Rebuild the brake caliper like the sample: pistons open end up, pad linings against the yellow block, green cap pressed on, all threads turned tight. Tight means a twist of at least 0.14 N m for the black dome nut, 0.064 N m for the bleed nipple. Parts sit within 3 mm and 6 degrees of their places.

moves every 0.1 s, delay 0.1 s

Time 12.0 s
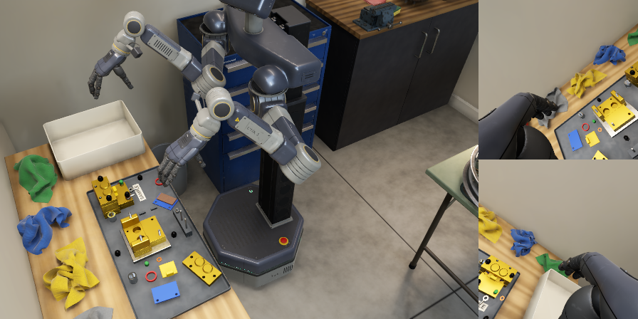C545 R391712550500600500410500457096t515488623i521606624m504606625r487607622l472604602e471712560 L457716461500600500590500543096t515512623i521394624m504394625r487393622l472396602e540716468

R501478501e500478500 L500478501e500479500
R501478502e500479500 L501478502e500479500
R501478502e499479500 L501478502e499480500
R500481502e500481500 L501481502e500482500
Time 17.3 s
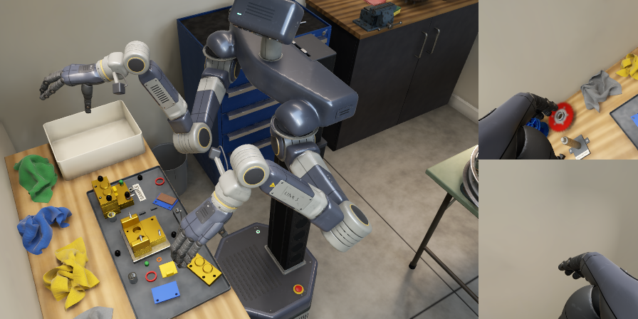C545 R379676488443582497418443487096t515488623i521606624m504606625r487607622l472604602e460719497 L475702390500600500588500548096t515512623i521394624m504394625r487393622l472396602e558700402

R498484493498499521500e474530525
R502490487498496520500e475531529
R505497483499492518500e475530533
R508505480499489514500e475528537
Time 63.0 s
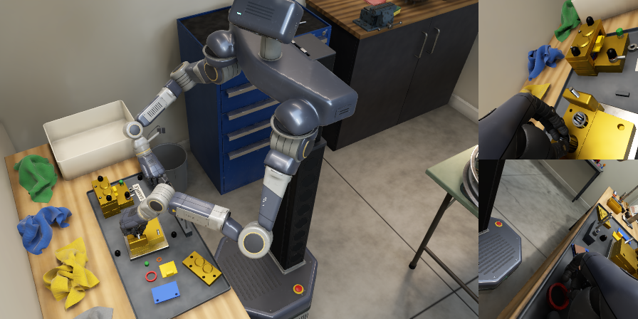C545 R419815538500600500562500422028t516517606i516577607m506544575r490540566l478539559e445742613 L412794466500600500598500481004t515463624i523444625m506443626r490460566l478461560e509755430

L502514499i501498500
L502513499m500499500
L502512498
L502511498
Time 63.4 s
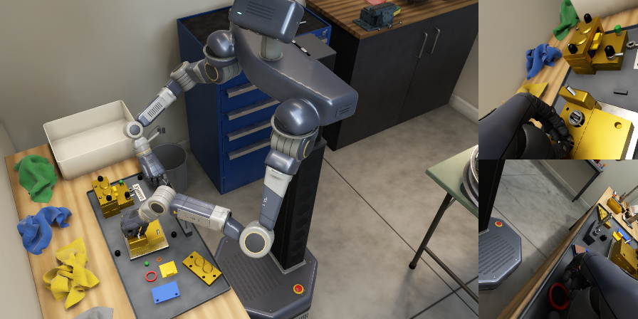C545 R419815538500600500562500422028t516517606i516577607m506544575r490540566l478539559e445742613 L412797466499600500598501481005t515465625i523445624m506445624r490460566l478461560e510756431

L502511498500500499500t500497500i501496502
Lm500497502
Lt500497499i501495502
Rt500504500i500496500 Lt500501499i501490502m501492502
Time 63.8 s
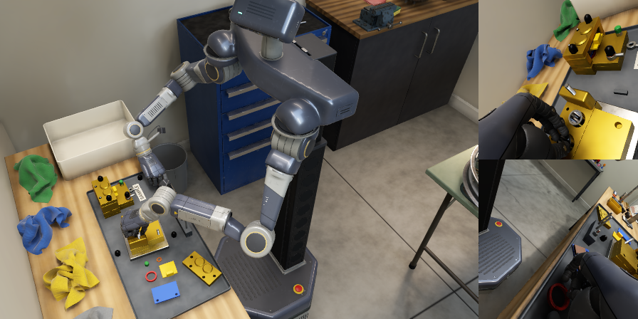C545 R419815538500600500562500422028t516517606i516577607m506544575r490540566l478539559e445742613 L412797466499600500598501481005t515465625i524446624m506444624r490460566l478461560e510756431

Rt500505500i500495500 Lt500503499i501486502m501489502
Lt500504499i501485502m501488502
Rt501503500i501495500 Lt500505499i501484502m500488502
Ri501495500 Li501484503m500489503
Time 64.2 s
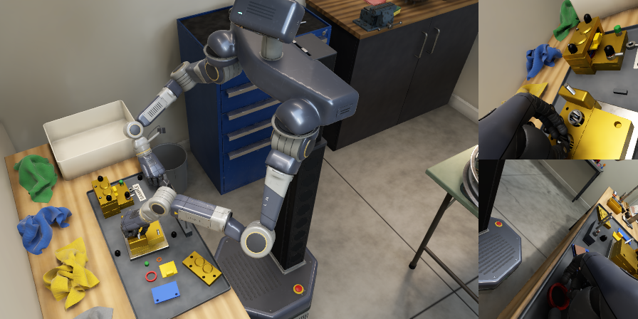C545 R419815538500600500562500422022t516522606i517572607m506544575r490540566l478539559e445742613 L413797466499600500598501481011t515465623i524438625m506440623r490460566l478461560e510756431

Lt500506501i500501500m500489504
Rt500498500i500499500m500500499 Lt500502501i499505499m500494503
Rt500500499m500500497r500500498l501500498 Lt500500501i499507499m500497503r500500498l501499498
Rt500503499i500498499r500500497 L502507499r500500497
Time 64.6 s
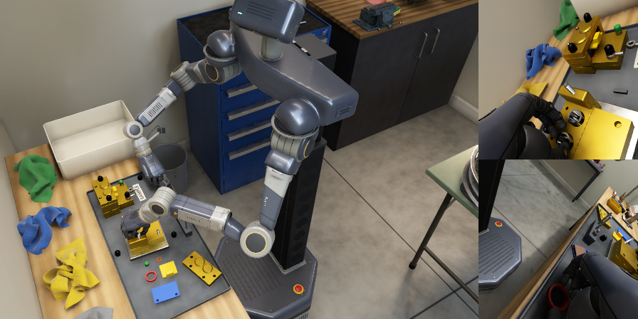C545 R419815538500600500562500422021t517521607i517570608m506544574r490540566l478539559e445742613 L412798466499600500598501481015t515466622i524434625m506440622r490460566l478461560e510756431

R500496500m500500497l501500497 L502502499l501500497
R500492499m500500497r500500497 L502496499m500497502r500500497l500500498e498496496
R501486497500502501500i500497500m500500497r500501498l500501498 L502488499r500499498l500500498
R501481494500505501500r500501498 L503479499t500499500m500499500r500499498
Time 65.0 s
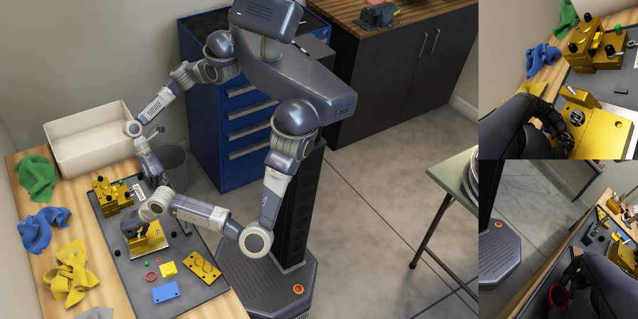C545 R418813537500600500562500422019t517522606i517570607m506544570r490540562l479539556e444741613 L412796466500600499598500481014t515466623i523436625m506438624r490460562l479461557e509756430

R501479485500510500500 L504470497500499500500l500499499
R500479474500517500500e495497498 L506465494500497500500t500503501i501501500m500500501r500501505l500500504
R498480463500524500500 L511466486500494500500t500500501i500501499m500500501r500501504l500501503
R497482455500530500500 L518473478500491500500i500501500m500501500r500500501l500500501
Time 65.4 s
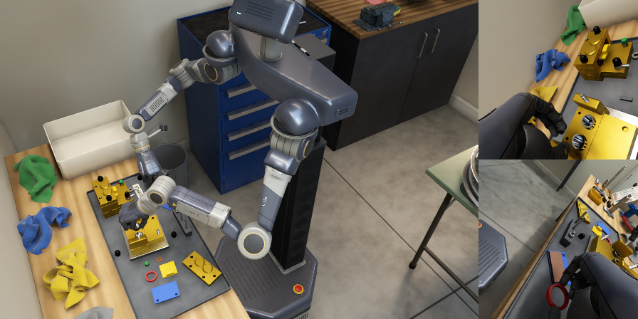C545 R418804529500600500545501411019t517523606i517570608m506544569r490541561l479540555e444740614 L414783464500600499599500484015t515467623i524437625m506437625r490460564l479460557e508753427

R498483450500533500500 L527486467500487500500t500502500m501500500r500500501l500500501e526504493
R498483449500533500500 L535498457500483500500t500502500m501500500e539511498
R498483448499534500500 L538507453500482500500m500499500e544516507
R497483448499534501500 L539511453500481500500e544517514
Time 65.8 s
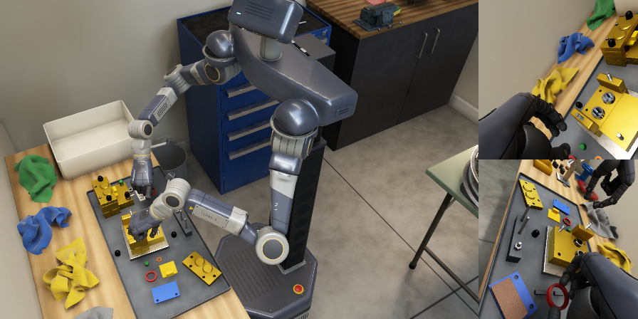C545 R416796507501600501497501400019t517523606i517570608m506544569r490541561l479540555e439742608 L427778448499600500600501507016t515468624i523437625m507437625r490460565l478461559e520755425

R496483449499534501500 L539513453500481499500e541516518
R497483450500535500500 L537513454500481499500e536514521
R496485451500534500500 L533512459500483500500e529511520
R496490453500532501500 L528510465500486500500
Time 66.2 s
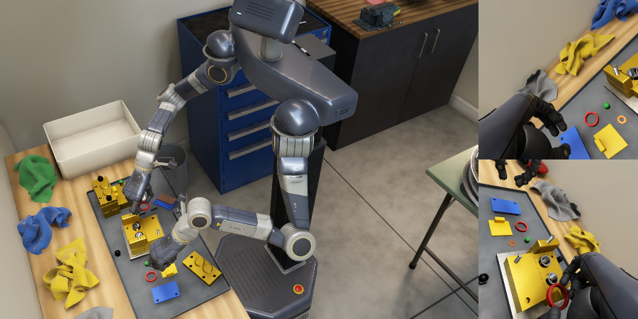C545 R414789484501600500448501415019t517523606i517570608m506544569r490541561l479540555e434750587 L443784427499600500594500535016t515469624i523437625m506437625r490460566l478461559e539762433

R497500461500527501500 L521507475499490499500
R498510471500521501500 L513504485499494499500
R499519482500514501500 L506501494
R500524490500508501500 L502500500500499500500
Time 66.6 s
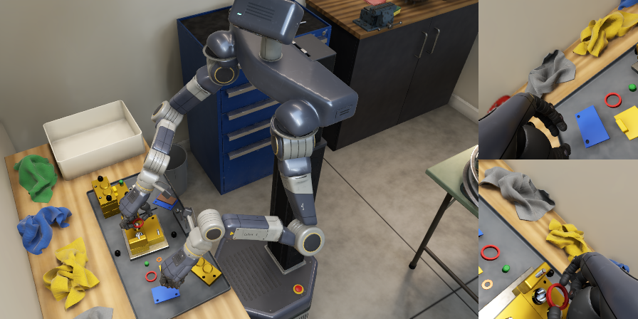C545 R413790468500600500420500440019t517523606i517570608m506544569r490541561l479540555e431752564 L451787417500600500588500547016t515469624i523437625m506437625r490460566l478461559e546765439

R500522496500504500500
R500517499e502502498
R500509501
R501503501
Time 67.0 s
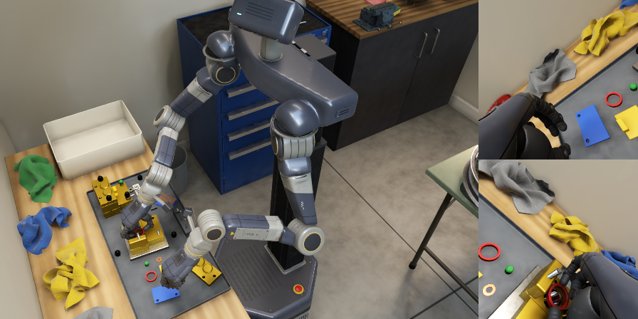C545 R412799466500600500417501444019t517523606i517570608m506544569r490541561l479540555e433754560 L451787417500600500588500548016t515469624i523437625m506437625r490460566l478461559e546765440

R501500501
hold
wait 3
R500499502 L500500502
hold
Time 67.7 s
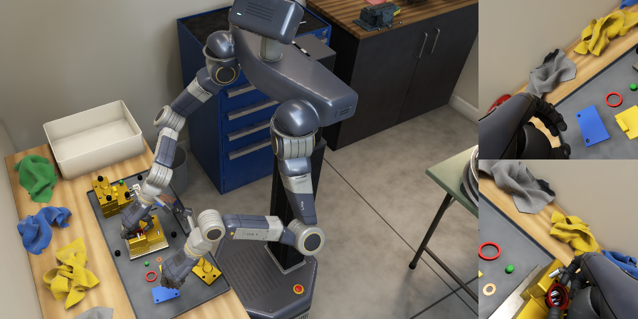C545 R412799466500600500417500444019t517523606i517570608m506544569r490541561l479540555e434754560 L451787417500600500588500548016t515469624i523437625m506437625r490460566l478461559e546765440

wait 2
L501499501t500502501i500498501m500501500
Lt499511502i499489502m499507496
Lt500521503i498474503m499518477
Lt501533500i494465499m500519460
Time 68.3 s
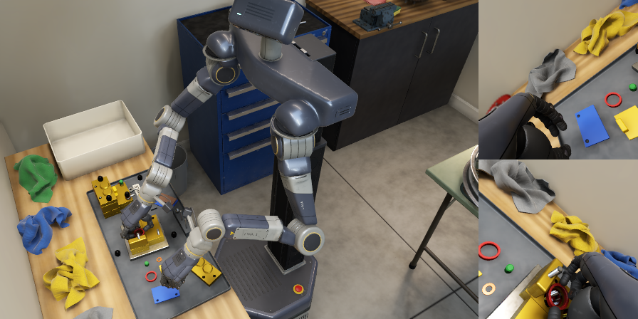C545 R412799466500600500417500444019t517523606i517570608m506544569r490541561l479540555e434755560 L451787417500600500588500548020t515471625i523434626m506438624r490460566l478461559e546765440

Lt501533498i494473498m501511457
Li495484496m501502476
Lt500512497i497492497m500501490
Lt500505499i498495498m500500496
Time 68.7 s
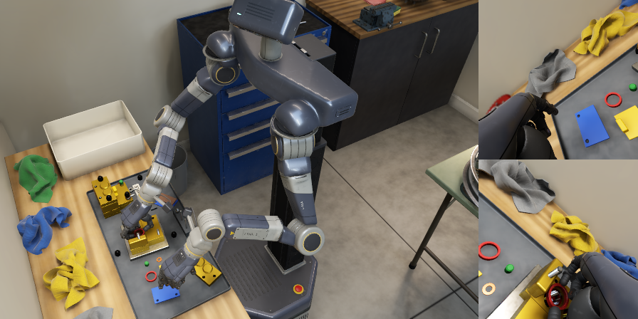C545 R412799466500600500417500444019t517523606i517570608m506544569r490541561l479540555e434755560 L451787417500600500588500548064t516507624i517400626m506456579r490460566l478461559e546765440

Li499498499m500500496
Li500501501
Li500501501
Li500499500
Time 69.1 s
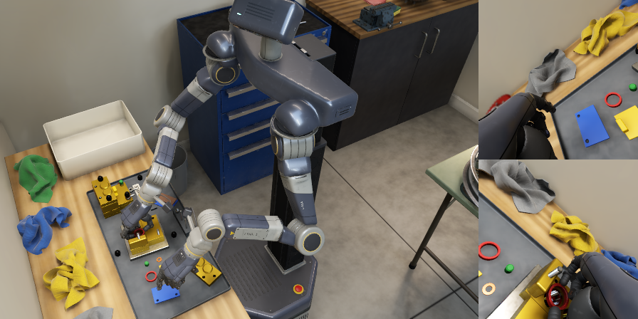C545 R412799466500600500417500444019t517523606i517570608m506544569r490541561l479540555e434755560 L451787417500600500588500548071t515512623i515396624m506457575r490460566l478461559e546765440

hold
R501500501500500501500 Lt500495501i500505501
R500502501499500502500 L500500501t500489501i500512501
R500504501498500502500 L501501501t499488501
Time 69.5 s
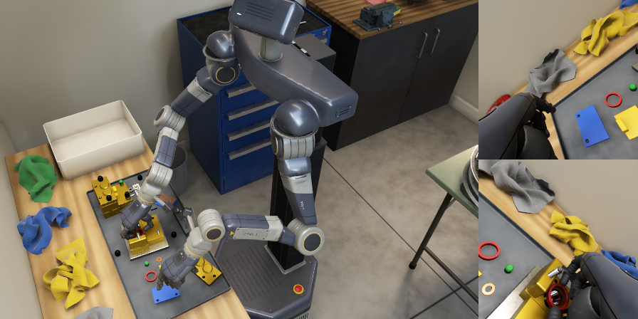C545 R412799466500600500417500444019t517523606i517570608m506544569r490541561l479540555e434755560 L451787417500600500588500548069t515511623i516396624m506457574r490460566l478461559e546765440

R499505501 L501500501t500489498i500512494
R500506501 Lt500490493i500512487
R501506501 Lt500488486i500513483
R501505501 Lt500489484i500507489
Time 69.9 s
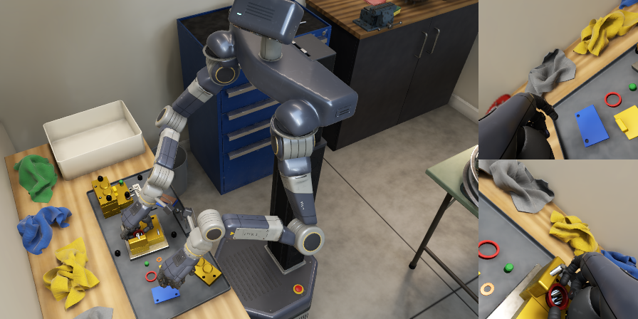C545 R412802466498600499417498444019t517523606i517570608m506544569r490541561l479540555e435756561 L451787417500600500588500548045t515496623i516415620m506457574r490460566l478461559e546765440

Lt500495491i500503494
Lt500498497i500499500
Lt500498500i500502500m500500498r500499499l501500499
Lt500498499i500499500m500499500r500500501l501500500
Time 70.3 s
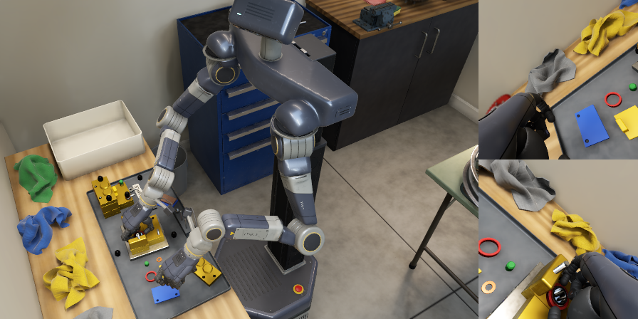C545 R412803466498600499417498444019t517523606i517570608m506544569r490541561l479540555e435756561 L451787417500600500588500548031t516485609i516422609m506457573r490460565l479461559e546765440

Rt499500500i501498499 Lt500496499i500504499m500500499r500499500
Rt499500500i500499500 Lt500491498i501509497m500500498r500500498l500500498
Rt500499500i500501500 Lt501485497i502515495m500500497
Rt500497500i499503500 Lt501501499i500498500m500500501r500500501l500500501
Rt500496500i499504500 Ll500500502
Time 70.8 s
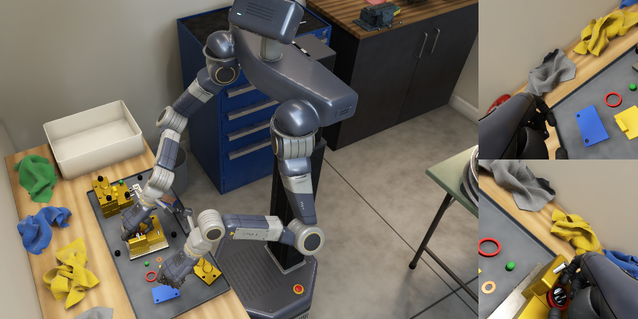C545 R412803466498600499417498444020t516522607i517571608m506544569r490541561l479540555e435756561 L451787417500600500588500548015t516474607i518433605m506456571r490460564l479461557e546765440

Rt499495500i499506499m500500501r500500501 Lt500509500
Rt500497500m500500503r500500502l500500502
Rm500500504
R500497501m500500504r500500502
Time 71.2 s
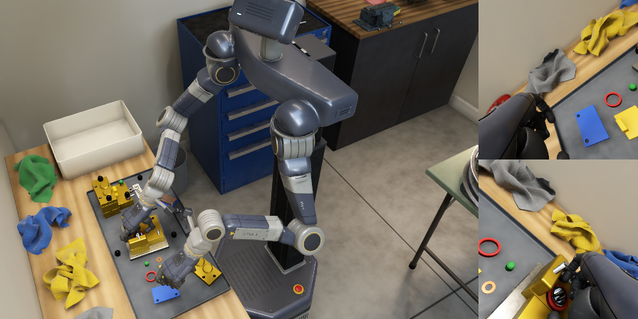C545 R412803466498600499417498444028t516517607i516577608m506543570r490541562l479540556e435756561 L451787417500600500588500548027t516482607i516423608m506456574r490459566l479461560e546765440

R500492501r500500502l500500502
R500485501i500499500
R500476503500499500500m500500501r500500502
R499470507500495501500l500499501e490490507
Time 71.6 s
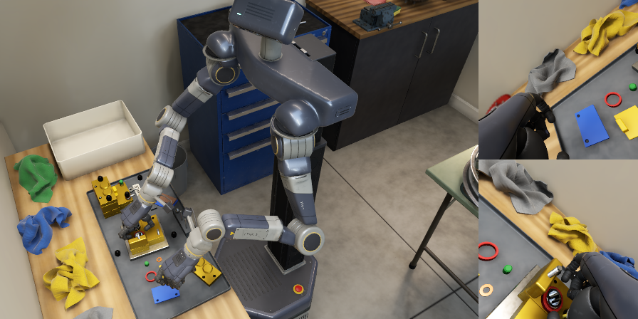C545 R412798466498600499417498444028t516517607i516577607m506543574r490541564l478540558e435756561 L451787417500600500588500548028t516483606i516423608m506456574r490459566l479461560e546765440

R496469515501489502500r500499501e488489517
R494474524502483502500e490490529 L500501502500499500500
R490483534502476502500e495491543 L496503504500495500500
R487491541502470503500l501500500e498488553 L492506507500490500500
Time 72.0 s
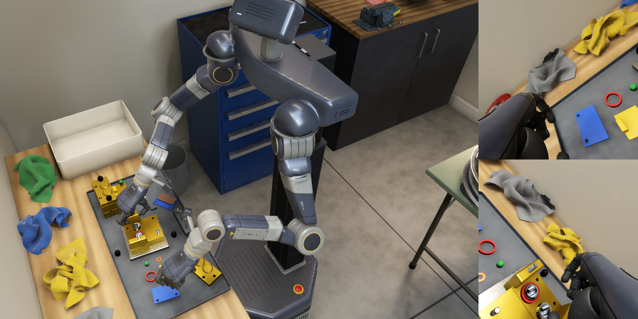C545 R409786474495600500431497428028t516517607i516576607m506543574r490540566l478539559e430752569 L450788417500600500587500549028t516483606i516423608m506456574r490459566l479461560e546765440

R487497545502467504500e500483556 L486511512500483500500
R487500545502467504500e501477552 L481515515500477500500
R487501544501467504500 L477519516499472500500
R487501543500468504500 L476521517499469500500
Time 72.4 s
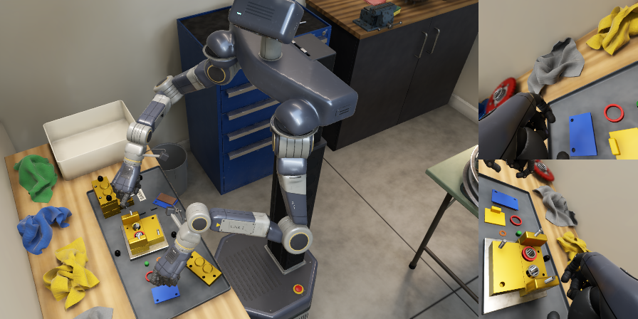C545 R403785494490599499474496404028t516517607i516576607m506543574r490540566l479539559e431744592 L443793422500600500569500572028t516483606i516423608m506456574r490459566l479461560e538767443

R487501542500469503500e502475531 L475521518500468500500
R487501541500469503500e503482522 L475520518500469500500
R487503542499469504500e506493514 L477518516500472501500
R487505542498468504500e505499507 L480516515500475501500
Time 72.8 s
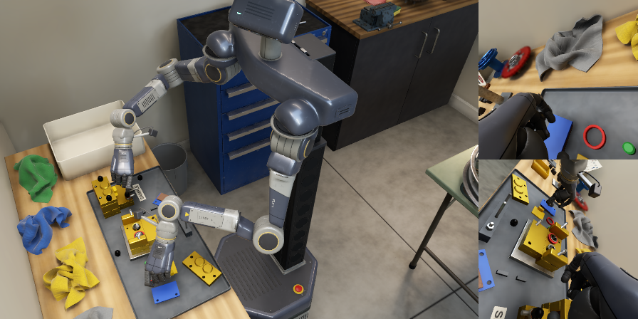C545 R397786512486599492521496402028t516517607i516576607m506543574r490540566l479539559e433734607 L432803430501600500528500596028t516483606i516423608m506456574r490459566l479461560e519765441

R490512535498473503500e502502501 L486511512500481501500
R493519526499480502500 L491506508500488501500
R497520515500487502500 L497503503500494500500
R500516505500494501500 L500501501
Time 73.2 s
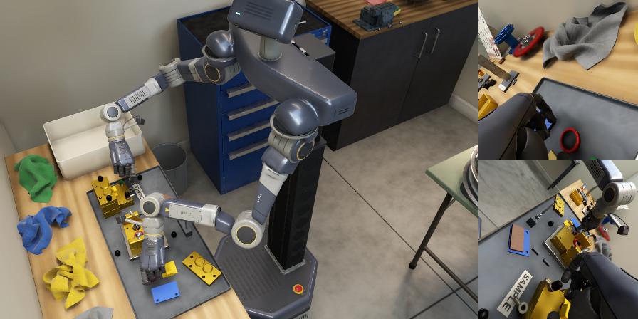C545 R393792526486598484555494416028t516517607i516576607m506543574r490540566l479539559e435735609 L426808434500600499503501600028t516483606i516423608m506456574r490459566l479461560e504761443

R501509501
R501503500
hold
hold
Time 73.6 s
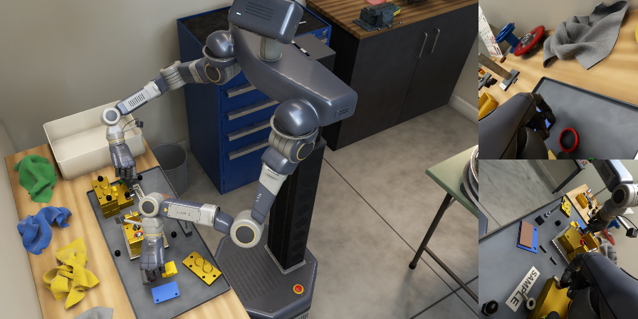C545 R393796527486598484557494418028t516517607i516576607m506543574r490540566l479539559e435737608 L426808434500600500502500600028t516483606i516423608m506456574r490459566l479461560e503761444

hold
hold
R502499499 L502499499
R502499498 L502499498
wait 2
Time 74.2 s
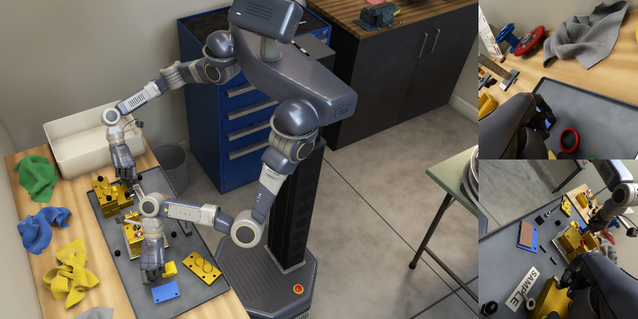C545 R393796526486598484557495418028t516517607i516576607m506543574r490540566l479539559e435737608 L426808434500600500503500600028t516483606i516423608m506456574r490459566l479461560e504761443

L501500500
hold
Rt500500501i500501502
Rt501496507i499506509
Rt503487515i498517516
Rt499477516i499521515
Rt499476510i500521507
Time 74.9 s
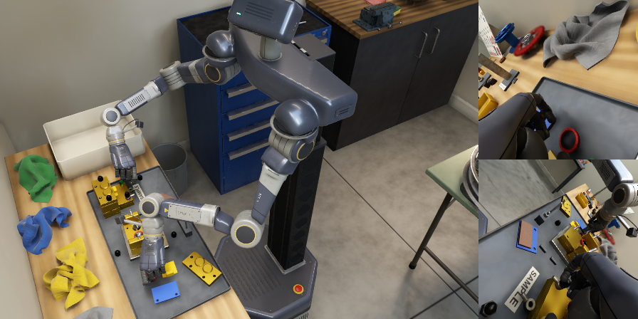C545 R393796526486598484557495418036t517513614i515584617m506543574r490540566l479539559e435737608 L426808434500600500503500600028t516483606i516423608m506456574r490459566l479461560e504761443

hold
Rt499493499i501506499
Rt499497499
hold
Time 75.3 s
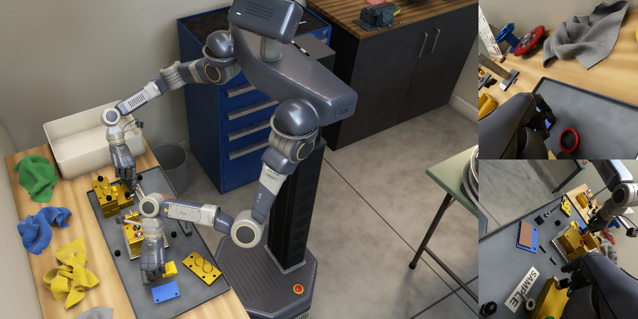C545 R393796526486598484557495418070t516489623i515605624m506543574r490540566l479539559e435737608 L426808434500600500503500600028t516483606i516423608m506456574r490459566l479461560e504761443

L501502500
L501506500
L501510500
L501513500
L501512500
